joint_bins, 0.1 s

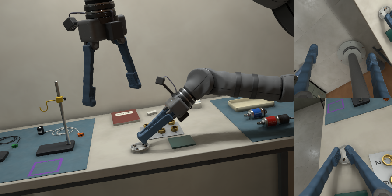R joints 39 1 -47 75 -145 57 -32, 616 185 840, 35 75 -56, 86 -50 -14, 13. L joints -27 130 22 115 -84 79 -154, 444 354 1052, 0 0 -100, 21 -98 0, 124. Camera -190 692 1228, 80 -54 -27, -58 -80 -13

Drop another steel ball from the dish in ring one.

128 128 128 127 128 127 127 27 128 128 128 128 128 128 128 255
